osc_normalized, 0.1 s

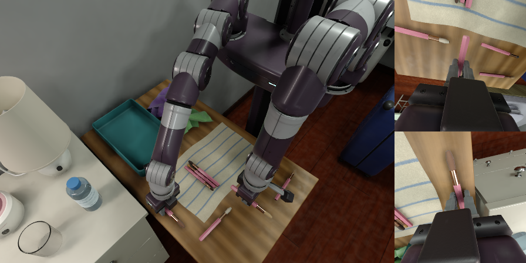R 594 4 14, 11 -1 -99, 99 -1 11, 21. L 406 195 74, -1 0 -100, -100 0 1, 14. Base. Camera 706 275 790, -43 -42 -80, -68 73 -2

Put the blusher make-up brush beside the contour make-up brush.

[-0.002, 0.002, -0.002, 0.000, 0.000, 0.000, 0.62, 0.000, 0.000, 0.000, 0.000, 0.000, 0.000, 0.74, 0.000, 0.000, 0.000]
